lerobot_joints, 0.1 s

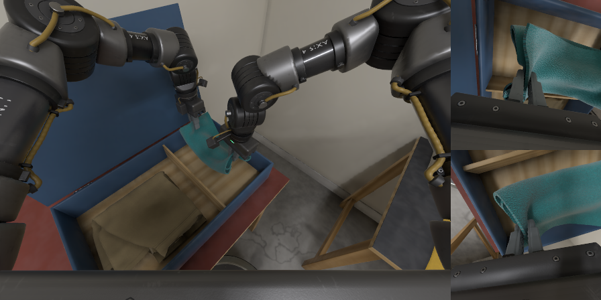R joints 110 5 -115 111 -57 3 61, 470 -27 186, 11 10 -99, 72 67 15, 9. L joints 107 5 -129 68 -58 34 -70, 618 115 185, -7 -7 -100, -72 -68 10, 9. Torso joints 777. Base. Head 0 52. Camera 126 0 657, 62 0 -79, 0 -100 0
{"right_j1.pos": 110.1, "right_j2.pos": 5.2, "right_j3.pos": -115.5, "right_j4.pos": 110.5, "right_j5.pos": -57.2, "right_j6.pos": 3.2, "right_j7.pos": 61.1, "right_grip.pos": 8, "left_j1.pos": 107.1, "left_j2.pos": 4.5, "left_j3.pos": -128.9, "left_j4.pos": 68.5, "left_j5.pos": -58.0, "left_j6.pos": 34.4, "left_j7.pos": -69.6, "left_grip.pos": 8, "t1.pos": 776.7, "forward.pos": 0.0, "left.pos": 0.0, "turn_left.pos": 0.0, "pan.pos": -0.1, "tilt.pos": 52.0}

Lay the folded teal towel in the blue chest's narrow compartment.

{"right_j1.pos": 106.2, "right_j2.pos": 3.8, "right_j3.pos": -117.7, "right_j4.pos": 107.4, "right_j5.pos": -56.4, "right_j6.pos": 1.6, "right_j7.pos": 57.3, "right_grip.pos": 3, "left_j1.pos": 103.4, "left_j2.pos": 5.0, "left_j3.pos": -128.8, "left_j4.pos": 68.1, "left_j5.pos": -56.9, "left_j6.pos": 30.4, "left_j7.pos": -68.2, "left_grip.pos": 6, "t1.pos": 776.7, "forward.pos": 0.1, "left.pos": 0.0, "turn_left.pos": 0.0, "pan.pos": -0.1, "tilt.pos": 52.0}
